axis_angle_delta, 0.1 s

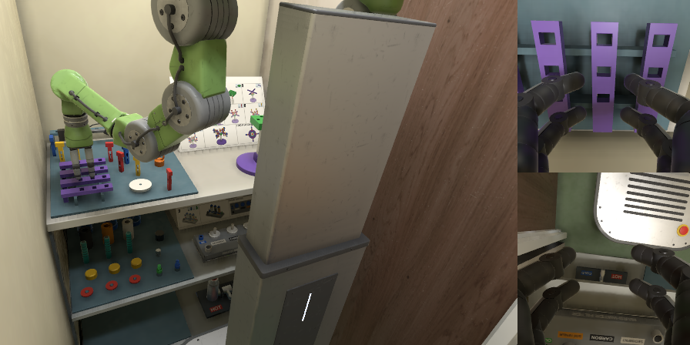R 215 -185 665, -21 0 -98, -17 99 3, 50, tips 18 -33 147, 18 33 147, -18 33 147, -18 -33 147. L 445 407 919, 0 -1 -100, -100 0 0, 35, tips 18 26 147, 18 -26 147, -18 -25 147, -18 25 147. Base. Camera -535 403 1469, 74 -46 -49, -46 -88 13

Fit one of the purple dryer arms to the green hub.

right position: 0.0 0.0 0.0; gripper: 5.0; index: 0.0 0.0 0.0; middle: 0.0 0.0 0.0; ring: 0.0 -0.1 0.0
left position: -0.1 0.2 -1.1; rotation: 0.64 -0.18 0.75 0.7; gripper: 3.6; thumb: 0.0 0.0 0.1; index: 0.0 0.0 0.0; middle: 0.0 0.0 0.0; ring: 0.0 0.0 0.0
base: 0.0 0.0 0.0
